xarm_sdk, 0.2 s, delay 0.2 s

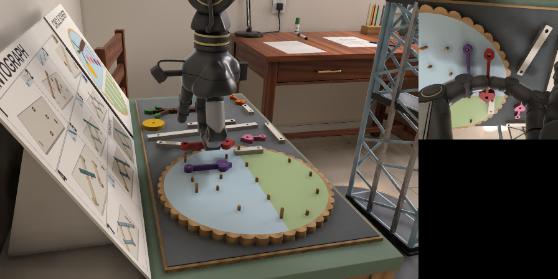R 676 249 819, 0 -5 -100, -9 -99 5, 0, tips 0 -12 158, 30 112 167, 0 9 160, -30 110 168. Camera 882 869 1123, -29 -86 -42, -95 31 2
arm.set_servo_cartesian([676.4, 249.2, 818.8, 177.0, -0.3, -5.1])
arm.set_gripper_position(0)
arm.move_thumb(0.0, -12.0, 158.1)
arm.move_index(30.3, 111.6, 167.5)
arm.move_middle(0.0, 9.1, 160.2)
arm.move_ring(-30.3, 109.5, 168.2)

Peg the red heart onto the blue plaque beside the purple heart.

arm.set_servo_cartesian([675.7, 249.3, 814.5, 177.2, -0.4, -5.1])
arm.move_thumb(0.0, -9.3, 156.5)
arm.move_middle(0.0, 4.7, 157.9)
arm.move_ring(-30.3, 109.9, 168.4)
